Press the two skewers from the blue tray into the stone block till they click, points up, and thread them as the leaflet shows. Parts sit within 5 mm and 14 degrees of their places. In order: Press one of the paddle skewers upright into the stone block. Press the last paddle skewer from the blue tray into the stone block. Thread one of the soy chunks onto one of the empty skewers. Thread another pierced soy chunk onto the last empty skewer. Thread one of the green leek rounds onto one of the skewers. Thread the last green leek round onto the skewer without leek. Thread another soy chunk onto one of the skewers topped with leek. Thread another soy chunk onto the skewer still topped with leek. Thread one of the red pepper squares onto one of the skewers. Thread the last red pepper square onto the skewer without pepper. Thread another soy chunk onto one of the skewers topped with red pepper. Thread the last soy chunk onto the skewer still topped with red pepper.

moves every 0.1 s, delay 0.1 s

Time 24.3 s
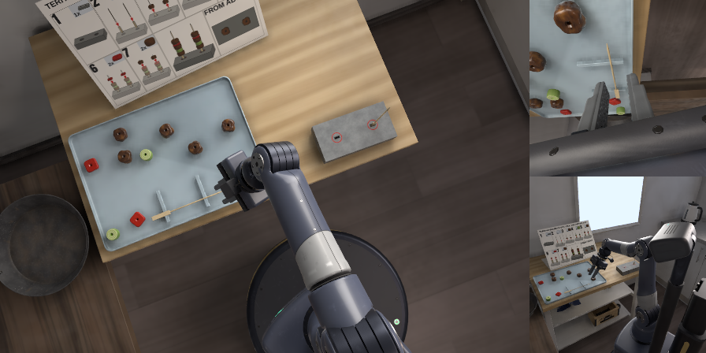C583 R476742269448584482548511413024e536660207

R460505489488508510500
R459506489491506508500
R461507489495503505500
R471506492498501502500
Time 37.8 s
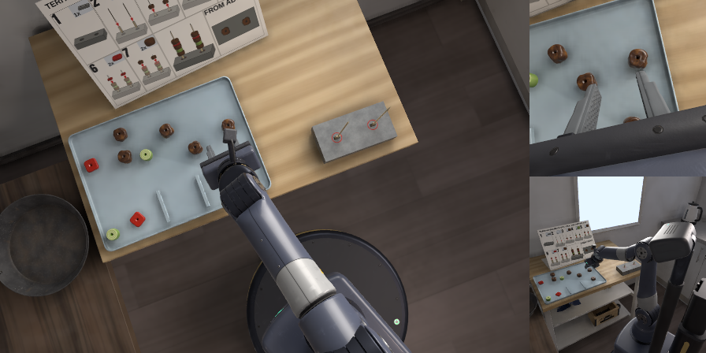C583 R478742298474578557591500541044e535659201

R461509505
R474506503
R485504502
R494501501
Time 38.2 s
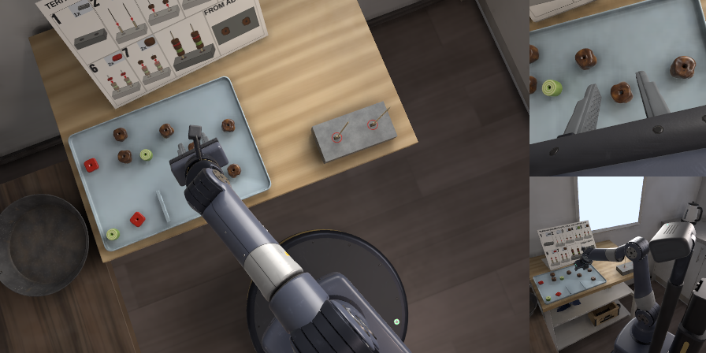C583 R461746300474579556590500543044e526662209

R499500500500500500500
hold
hold
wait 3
R502499500
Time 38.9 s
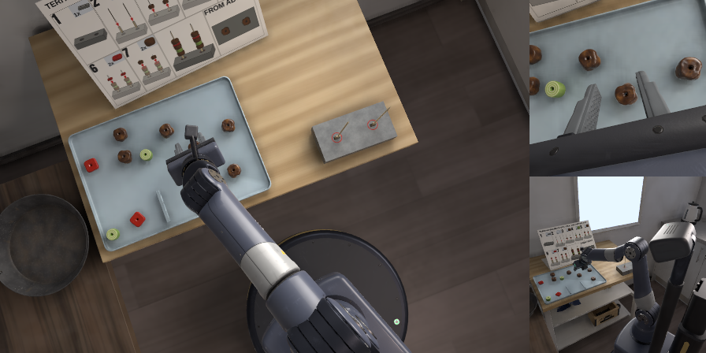C583 R459746300474579556590500543044e524663210

hold
R501499500
hold
hold
R501504500
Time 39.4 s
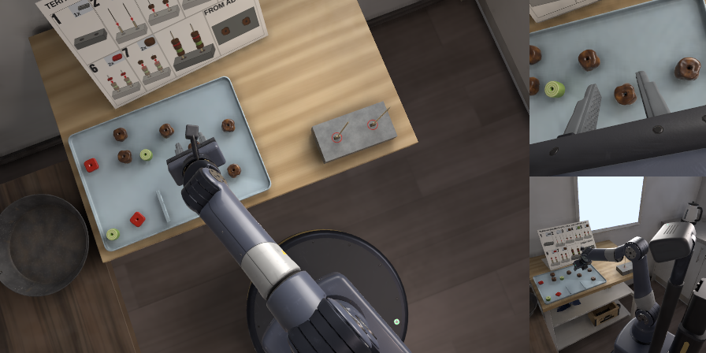C583 R460746300474579556590500543044e525663210

R501510500
R501516500
R501520500
R501519500
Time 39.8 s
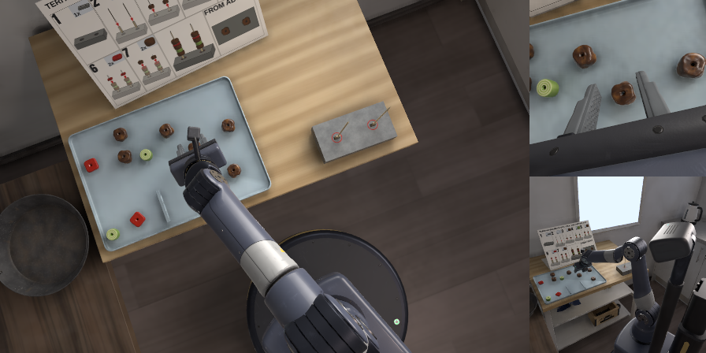C583 R460751300474579556590500543044e523663211

R501516500
R501513499
R501510500
R501505500
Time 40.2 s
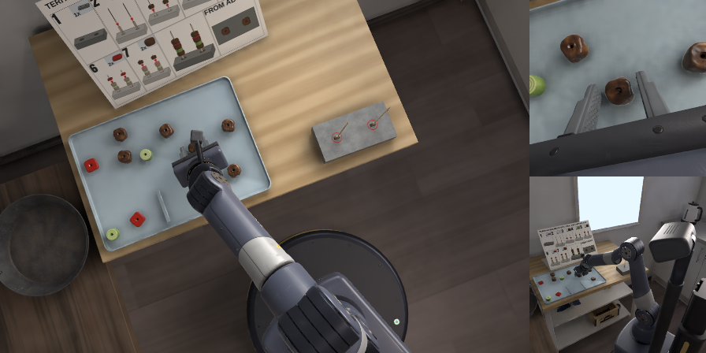C583 R460758300474579556590500543044e521665214

hold
hold
R500499499500500500484
hold
hold
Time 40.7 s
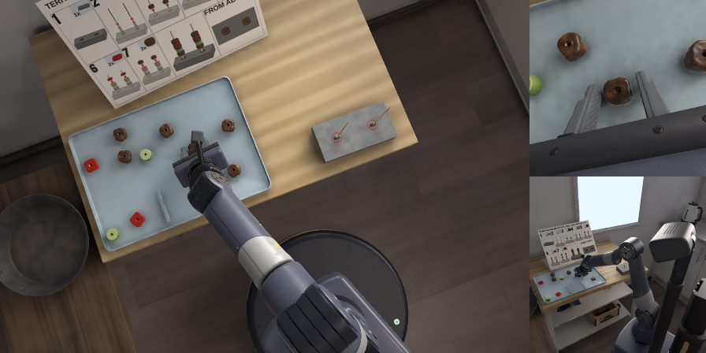C583 R460759300474579556590500543040e521665214

R501500500
hold
R501500500500500500496
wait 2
R501494500
R501486500
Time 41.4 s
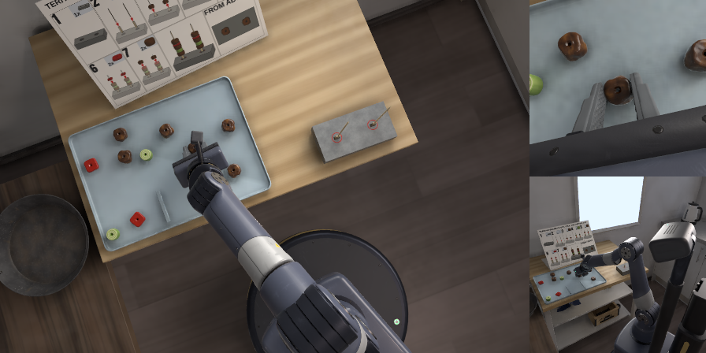C583 R460759300474579556590500543031e521665214

R503472500
R507462500
R518459502
R529460504500501500500
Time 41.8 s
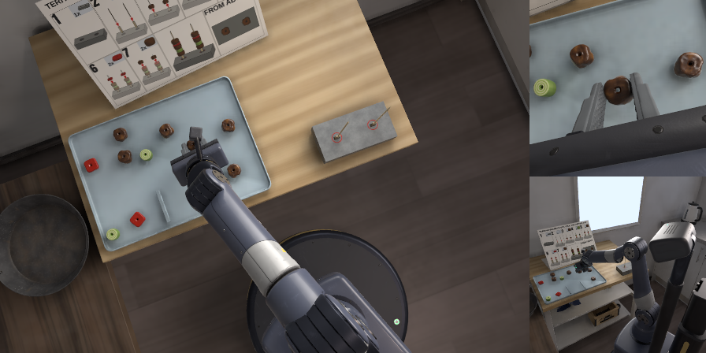C583 R461748300474579556590500543031e525663210

R537463505500502500500
R542468505500502500500
R545472505500502500500
R546475505500502500500
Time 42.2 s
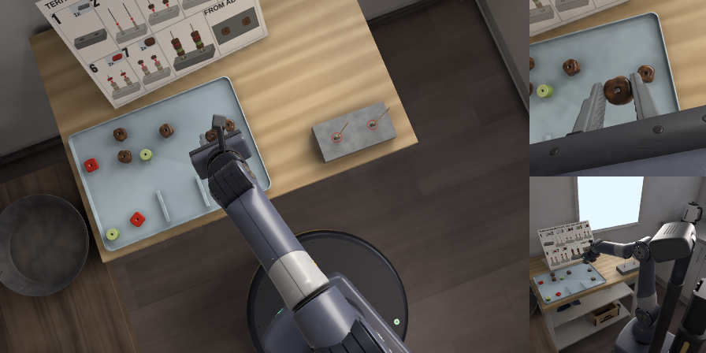C583 R476732302474579556591500541031e535659201

R546476506500502499500
R547478506500502499500
R548479506500502500500
R549479506500502500500
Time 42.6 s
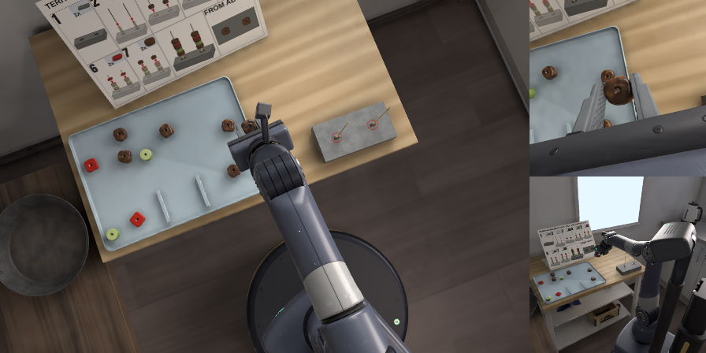C583 R497722304476579557592500539031e542658194

R548479506500502499500
R549479506500502499500
R549481506500502500500
R550483506500503500500
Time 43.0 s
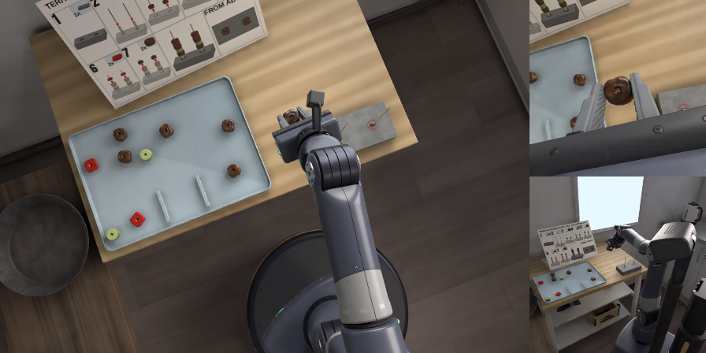C583 R518713306477579557593500537031e544657189

R550486506
R550489507500502499500
R552494507500502499500
R551498506500502500500
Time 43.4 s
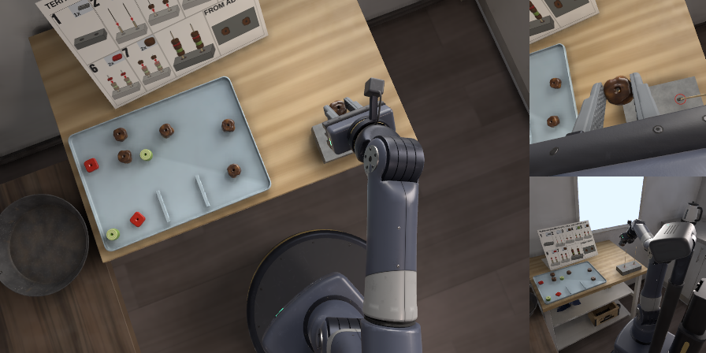C583 R540706309479579558594500534031e545657190

R547503506
R540507505
R528508503
R517506502
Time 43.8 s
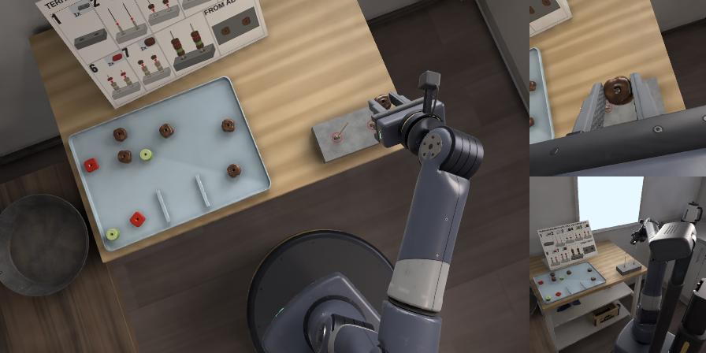C583 R561707311479579558595501533031e548658196

R507504501
hold
R500500500
hold
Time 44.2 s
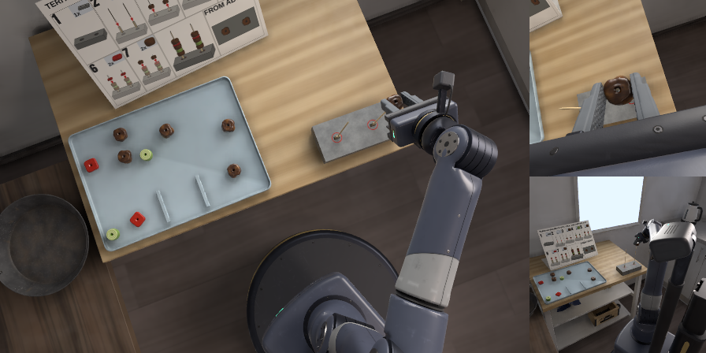C583 R566709311480579558595500532031e549658197

hold
hold
R499500499
R498500499
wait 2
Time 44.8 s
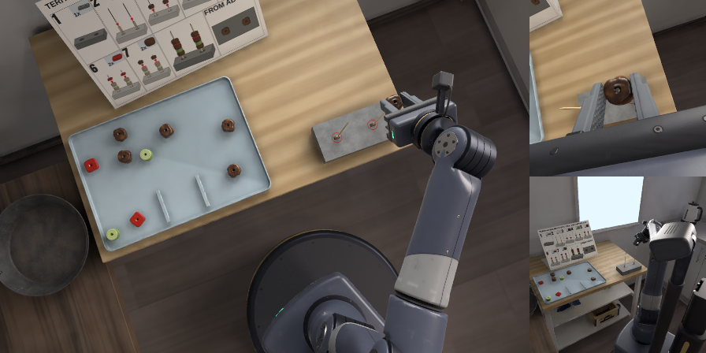C583 R565709311480579558595500532031e549658197

hold
R500504500
R500509500
R500513500
R500515500
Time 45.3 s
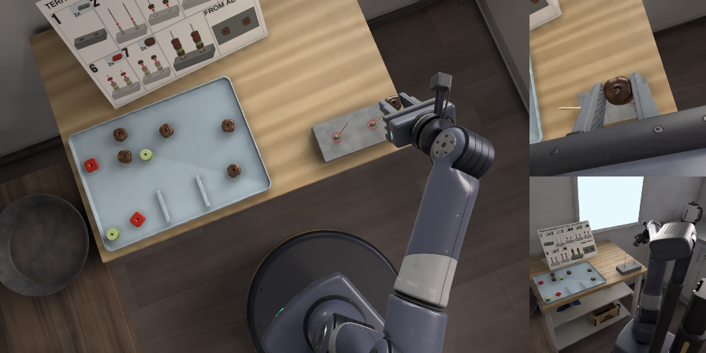C583 R565711311480579558595500532031e549658197

R500520499
R500525499
R500534500
R500540500
